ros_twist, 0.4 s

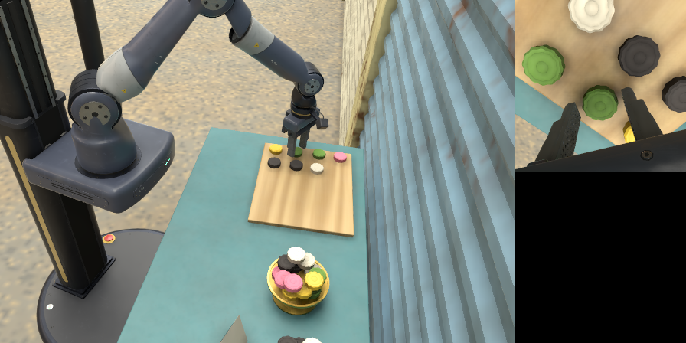R 480 302 35, 0 0 -100, -33 -94 0, 47. Base. Camera 699 -669 792, -25 71 -65, 93 37 5

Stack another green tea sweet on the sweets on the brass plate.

twist: {linear: {x: 0.000, y: -0.001, z: -0.011}, angular: {x: 0.00, y: 0.00, z: 0.00}}
gripper: {position: 0.042}
cmd_vel: {linear: {x: 0.000, y: 0.000}, angular: {z: 0.000}}
